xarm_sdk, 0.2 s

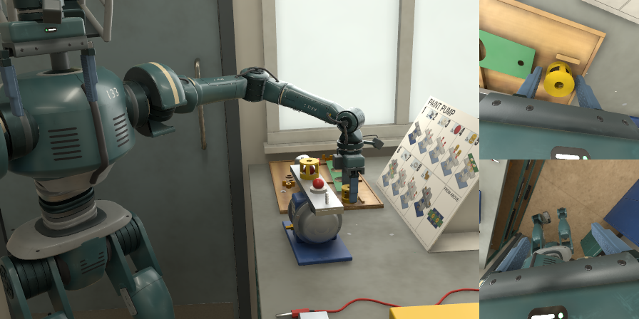R 320 -148 425, 0 0 -100, 0 -100 0, 110. L 357 611 30, 0 0 -100, 76 -65 0, 59. Base. Camera 1057 -465 558, -69 65 -31, 70 71 -6
right.set_servo_cartesian([319.6, -148.1, 425.5, -179.9, 0.0, 0.0])
right.set_gripper_position(850)
left.set_servo_cartesian([357.4, 611.3, 30.1, 179.8, 0.1, 49.6])
left.set_gripper_position(454)
base.move(0.0, 0.0, 0.0)

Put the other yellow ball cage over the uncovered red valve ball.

left.set_gripper_position(300)
